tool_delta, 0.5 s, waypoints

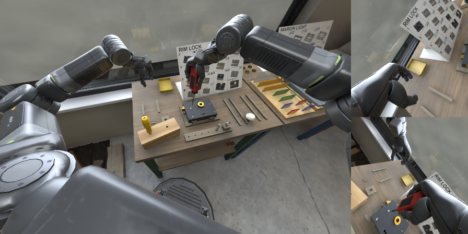R 71 325 418, 1 100 -1, -62 1 78, 35, tips 16 20 125, 19 70 125, 3 70 125, -13 69 121, -27 67 109. L -153 386 507, 0 100 0, -35 0 -94, 46, tips 15 -17 124, 23 -77 125, 6 -77 126, -10 -40 66, -22 -39 59. Base. Head 21 51. Camera 558, -2 81 58, 100 2 0

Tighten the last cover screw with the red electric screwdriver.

R508503512500500500485t498540485i501476492m501488495r501494499l500500500 L501500500500500500501t500500500i500500500m500500500r500500500l501500499 B500500500
